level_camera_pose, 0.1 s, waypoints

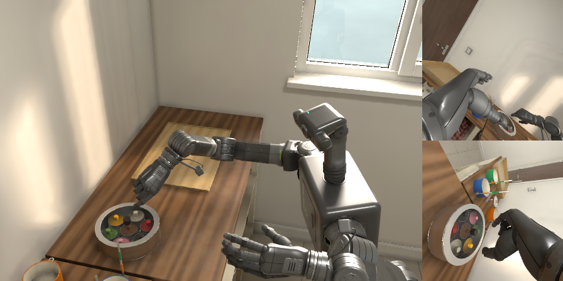R -222 839 982, -62 77 14, -22 0 -97, 38, tips 15 11 124, 15 82 125, 6 45 71, -10 41 61, -21 39 57. L 85 640 628, -62 14 77, 77 29 57, 96, tips 15 12 123, 21 -106 124, 4 -106 125, -13 -107 122, -28 -104 102. Base. Camera 1858, 0 53 85, 100 -1 0
R444710495438577514478500403038t500500500i500500500m500500500r500500500l500500500 L521660407438514577577529557096t500500500i500500500m500500500r500500500l500500500 B500500500

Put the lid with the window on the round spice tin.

R452705498438577515477501403040t500499500i500502500m500499503r500500503l500500501 L521660407438514577577529556096
